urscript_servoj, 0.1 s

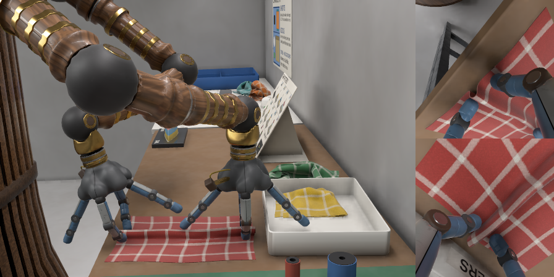R joints 46 65 -111 98 61 -75 -30, 609 -174 18, 0 0 -100, -3 100 0, 22, tips 0 -20 179, 145 0 159, 0 22 178, -142 0 161. L joints -2 54 -114 111 34 -93 31, 314 -168 19, 28 0 -96, 4 100 2, 32, tips 0 24 179, 146 0 158, -1 -28 178, -146 0 157. Torso joints 458. Base. Camera 589 -1220 522, -6 97 -26, 100 5 -4
servoj([0.7975, 1.1307, -1.9434, 1.7160, 1.0582, -1.3059, -0.5270]) # right
rq_move(226) # right
set_thumb([0.000, -0.020, 0.179]) # right
set_index([0.145, 0.000, 0.159]) # right
set_middle([0.000, 0.022, 0.178]) # right
set_ring([-0.142, 0.000, 0.161]) # right
servoj([-0.0349, 0.9408, -1.9914, 1.9378, 0.5993, -1.6310, 0.5377]) # left
rq_move(213) # left
set_thumb([0.000, 0.024, 0.179]) # left
set_index([0.146, 0.000, 0.158]) # left
set_middle([-0.001, -0.028, 0.178]) # left
set_ring([-0.146, 0.000, 0.157]) # left
set_torso([0.458])
set_base([0.000, 0.000, 0.0000])

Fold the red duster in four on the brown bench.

servoj([0.7961, 1.1299, -1.9445, 1.7136, 1.0569, -1.3053, -0.5270]) # right
rq_move(236) # right
set_thumb([0.000, -0.015, 0.179]) # right
set_index([0.146, 0.000, 0.158]) # right
set_middle([0.000, 0.018, 0.179]) # right
set_ring([-0.146, 0.000, 0.158]) # right
servoj([-0.0352, 0.9394, -1.9930, 1.9332, 0.5991, -1.6270, 0.5372]) # left
rq_move(223) # left
set_thumb([0.000, 0.019, 0.179]) # left
set_middle([0.000, -0.024, 0.179]) # left
set_base([0.000, 0.000, -0.0004])
